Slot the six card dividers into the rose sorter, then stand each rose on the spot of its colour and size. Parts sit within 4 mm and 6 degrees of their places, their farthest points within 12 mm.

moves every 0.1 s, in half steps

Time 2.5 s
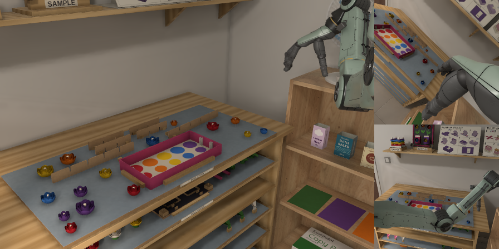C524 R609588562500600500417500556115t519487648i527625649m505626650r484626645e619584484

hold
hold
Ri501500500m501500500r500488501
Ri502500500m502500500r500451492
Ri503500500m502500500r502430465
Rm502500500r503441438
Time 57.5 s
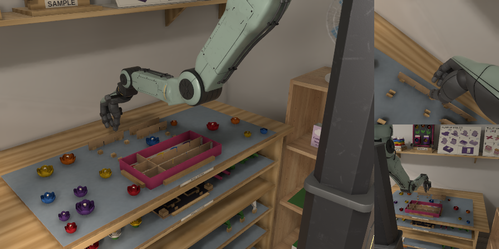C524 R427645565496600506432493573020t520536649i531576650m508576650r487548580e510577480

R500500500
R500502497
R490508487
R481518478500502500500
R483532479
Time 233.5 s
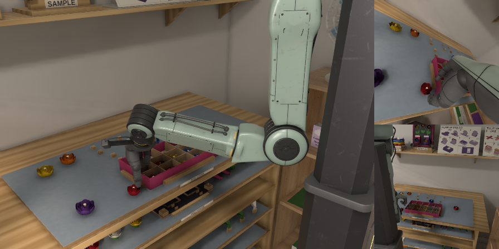C524 R462647476500600500477500597031t519521649i519591650m508553589r487549579e558595433

hold
hold
R494514501
R488530499
R487536498
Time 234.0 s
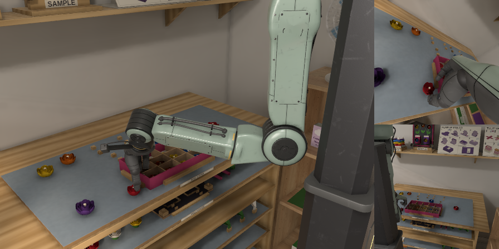C524 R461651476500600500477500597031t519521649i519591650m508553589r487549579e557595434

R490536500
R494530501
R497522500
hold
hold
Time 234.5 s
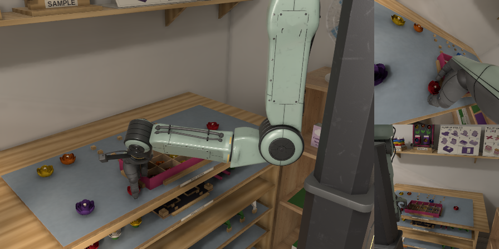C524 R460657476500600500477500597031t519521649i519591650m508553589r487549579e556596434

R501500498
hold
R500500500
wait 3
R498500499
hold
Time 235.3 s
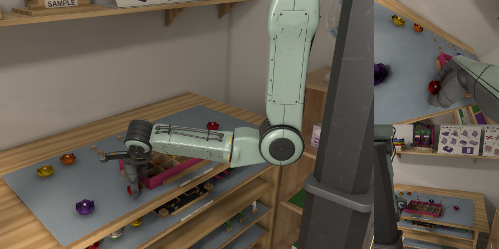C524 R460657476500600500477500597031t519521649i519591650m508553589r487549579e556596434

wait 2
Rt500504500i500496500
Rt500506500i500494500
Ri500494500
Rt500504500i500494500
Rt500504500i500494500
Rt500501499i500497499
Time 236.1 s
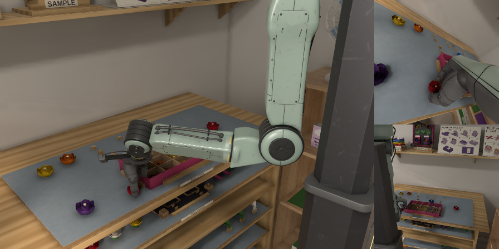C524 R460657476500600500477500597023t519527649i520584651m508553589r487549579e556596434

Rt501504499i501495499m500500497r500500497
Rm500500496
R500490500t501506499i501495499r500500496
R500476500m500500496r500500497
R500462503m500500496r500500497
R501448508500498500500m500500496r500501497
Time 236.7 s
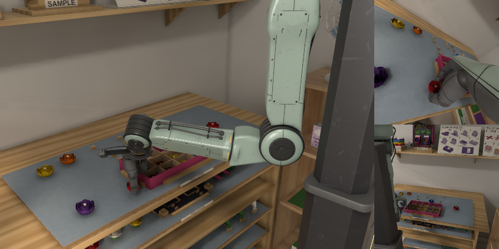C524 R460652476500600500477500597022t520527648i520583650m508553583r487549574e556596434

R508446526
R514456554
R518472569
R518488572
R518504566
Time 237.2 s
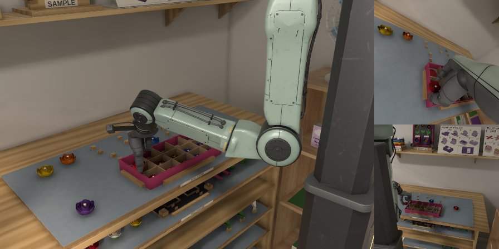C524 R463642490500600499476501597022t520527648i520583650m508553581r487550572e555596433

R514514554
R511520536
R505522519
R502518507
R500508503
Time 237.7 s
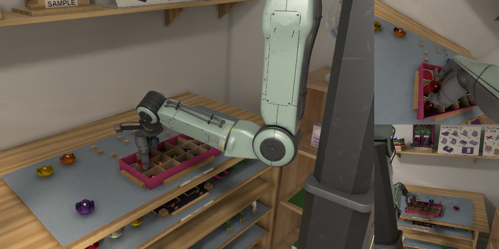C524 R466647499500600499476501597022t520527648i520583650m508553581r487550572e554596432

R500502500
hold
hold
R499500502
R498500503
hold
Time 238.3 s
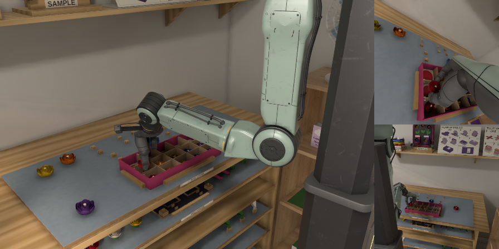C524 R465647499500600500476500597022t520527648i520583650m508553581r487550572e554596433

R497500500
hold
hold
Rt499495500i500502500r500500499
Rt498494500i499503500
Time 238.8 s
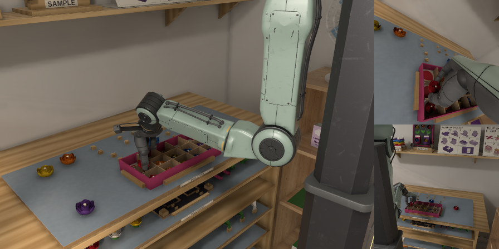C524 R465647499500600500476500597024t519525648i520584650m508553581r487550572e554596433

Rt498493500i499503500
Rt498493500i501503500
Rt498494500i500503500
Rt499495500i501503500
Rt499496500i501503500
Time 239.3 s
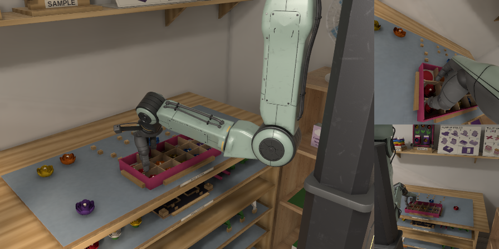C524 R465647499500600500476500597036t517516648i520589650m508553581r487550571e554596433

Ri501503500
Ri501503500
Rt500498500i501503500
Ri501503500
Ri501503500
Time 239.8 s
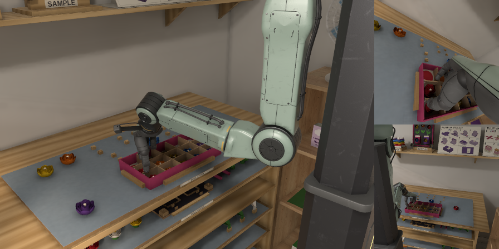C524 R465647499500600500476500597041t517513648i522594650m508553581r487550571e554596433

R500496503t503502500i498504500m500500509r500498508
R502484514500502500500i497503500
R503472530500506500500r500499507
R505478556500512500500
R504492581500518500500
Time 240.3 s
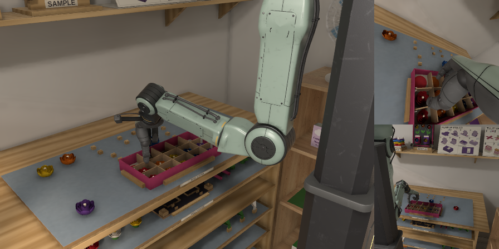C524 R466643509500600500482500598041t519515648i519597650m508553590r487548580e550596434

R506500595500520500500
R507502603501522498500
R509504604501522498500
R507504603503522500500
R507504603503524500500
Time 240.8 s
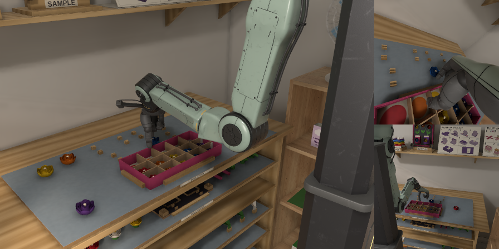C524 R468644537500600499503501600041t520515648i519597650m508553590r487548580e536594447

R508504599503522500500
R506504588503520500500
R504506574503516500500
R503510555502512501500
R504512538500508500500
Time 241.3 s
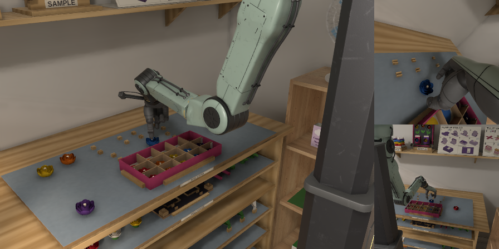C524 R469646557500600499518501598041t520515648i519597650m508553590r487548580e526590461

R501508518
R498502506
hold
hold
R496514499
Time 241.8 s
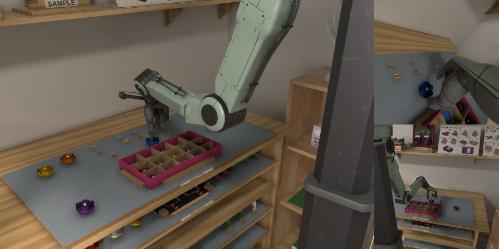C524 R469647559500600500519500598041t520515648i519597650m508553590r487548580e524589463

R489528502
R487532500
R490532500
R494526501
R497520500
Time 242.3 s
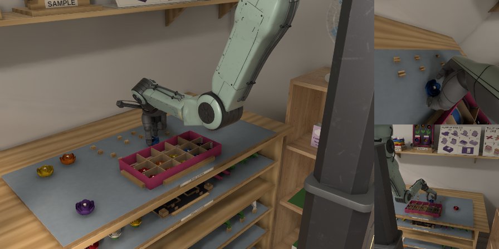C524 R467655559500600500519500598041t520515648i519597650m508553590r487548580e522588465

hold
hold
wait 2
R503502500
hold
hold
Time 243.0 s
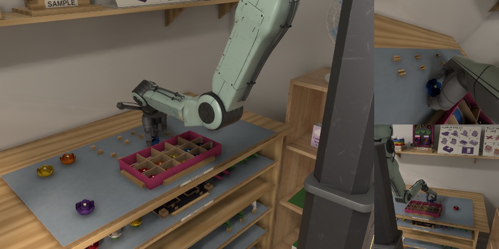C524 R467656559500600500519500598041t520515648i519597650m508553590r487548580e522588465

hold
Rt500504500i500496500
Rt500505500i500495500
Rt500505500i500495500
Rt500504500i500495500
Rt500504500i500495500
Ri500494500
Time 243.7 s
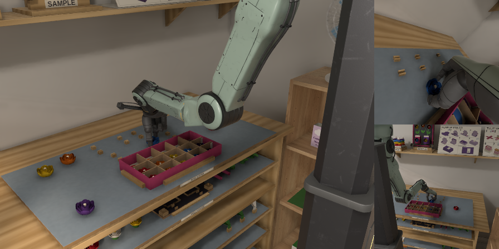C524 R467656559500600500519500598032t519520648i519590650m508553590r487548580e522588465

Rt500501500i500497500m500500499r500501499
Rt500504500i501495499m500500496r500500497
R501490498i501496499r500500496
R501476498t501507499i501494499m500500496
R504458498m500500496r500500496
R510444493m500500496
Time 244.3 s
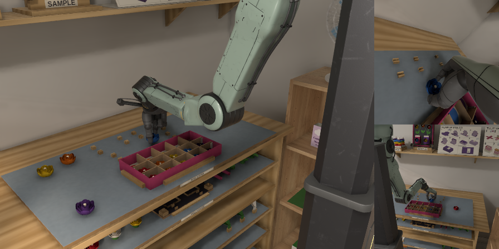C524 R467651558500600500519500598030t520522648i520588650m508553584r487548575e523588464

R529446482t500505500m500500496r500501497
R555462467
R573480457
R574494456r500501499
R566506460
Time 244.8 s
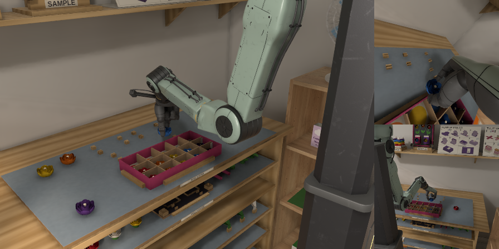C524 R482642550500600500519500598028t520523649i520587650m508553580r487549572e535593453

R551516469
R536522479t500505499i500495499
R520526490
R508520496
R501510498
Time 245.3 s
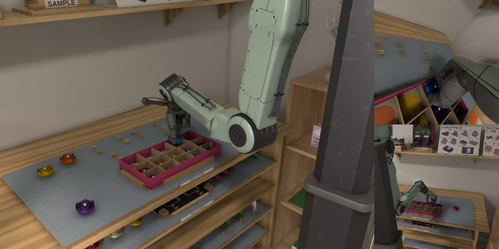C524 R491647545500600500519500598027t520523648i519586649m508553580r487550572e541595445

hold
hold
hold
Rt498494500i499503500
Rt498496501
Rt498493500
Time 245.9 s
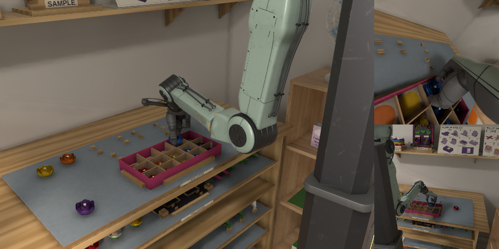C524 R491648544500600500519500598031t519520649i519588649m508553580r487550572e541595445

Rt498493500i501503500r500500499
Rt498493500i500503500
Ri501503500
Rt499497500i501503500
Rt500497500i501503500
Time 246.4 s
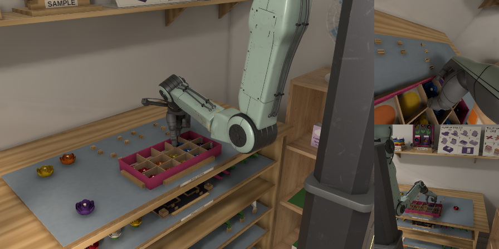C524 R491647544500600500519500598041t516512649i520592649m508553580r487550571e541595445

Rt500497500i501503500
Ri501503500
Rt499498500i501503500
Rt499498500i501503500
R502498501t503502500i498501501m499500509r500498509
R508486509t504504500
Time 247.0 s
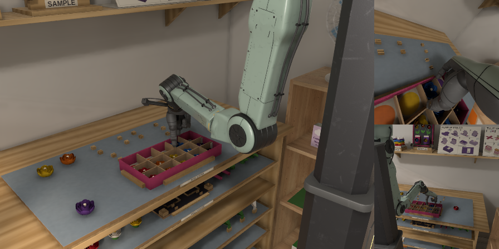C524 R491647545500600500519500598046t517510649i520598650m508552585r487548576e541595445

R517474521t503504500i498499500
R531476539t501504500m500500502
R544488554t500504500i500496500m500500499r500501499
R555496567t500501500i500501500m500500501r500501500
R560502573t500501500i500501500m500500501
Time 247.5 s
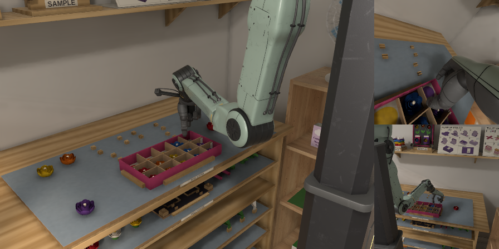C524 R502643558500600499519501598041t519515649i519596650m508553589r487549579e540594451

R560502576503502500500r500500501
R560504573
R563502573
R562502574
R558502572
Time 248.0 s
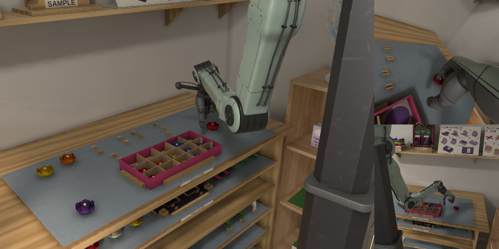C524 R519644579500600500520500598041t519515649i519597650m508553590r487549580e540591464

R556502568
R550504560
R541506549
R531508536
R521510526
